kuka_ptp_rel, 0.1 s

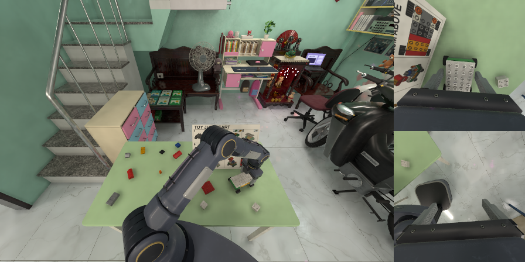R joints 10 -17 -26 114 -25 70 -24, 221 -441 1015, 0 1 -100, -10 -99 -1, 110. L joints -30 71 -3 67 -18 53 -2, 524 -80 782, 0 0 -100, -69 -72 0, 76. Torso joints 484. Base. Camera 48 32 1504, 67 30 -68, 40 -91 0

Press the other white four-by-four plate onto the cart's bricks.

L: GRIP(77.9)
